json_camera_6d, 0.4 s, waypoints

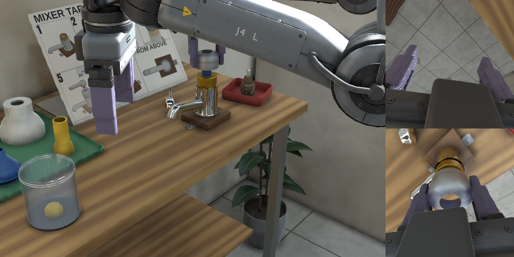R 35 -170 1223, 1 88 48, 95 -15 27, 59. L -112 -29 718, 0 88 48, 12 -48 87, 94. Base. Camera 1453, 0 -88 -48
{"right": {"position": [0.035, -0.170, 1.223], "rotation": [-0.306, -0.451, 0.838, 0.952, -0.150, 0.267], "gripper": 0.059}, "left": {"position": [-0.112, -0.029, 0.718], "rotation": [-0.993, -0.057, 0.105, 0.119, -0.475, 0.872], "gripper": 0.094}, "base": [0.000, 0.000, 0.000]}

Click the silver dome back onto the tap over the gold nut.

{"right": {"position": [0.035, -0.134, 1.243], "rotation": [-0.307, -0.453, 0.837, 0.952, -0.149, 0.268], "gripper": 0.045}, "left": {"position": [-0.112, -0.029, 0.718], "rotation": [-0.993, -0.057, 0.105, 0.119, -0.475, 0.872], "gripper": 0.094}, "base": [0.000, 0.000, 0.000]}
